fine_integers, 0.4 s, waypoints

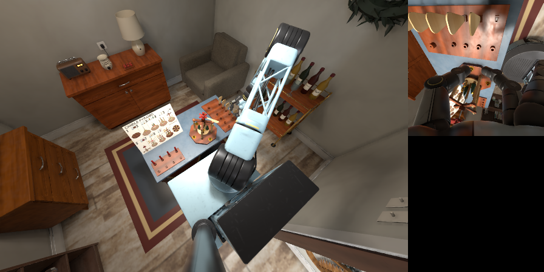R 492 -493 203, 24 26 -94, -97 4 -23, 24, tips 0 -24 176, 30 123 158, 0 22 178, -30 123 158. Camera -5 165 1151, 40 -28 -87, -57 -82 0
49229,-49294,20327,-19626,19741,244,2355,0,-2442,17556,3034,12325,15815,0,2243,17801,-3034,12322,15839

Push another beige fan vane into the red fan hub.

52721,-56447,16533,-22861,22243,828,2344,0,-2448,17552,3034,12431,15698,0,2247,17796,-3034,12510,15705
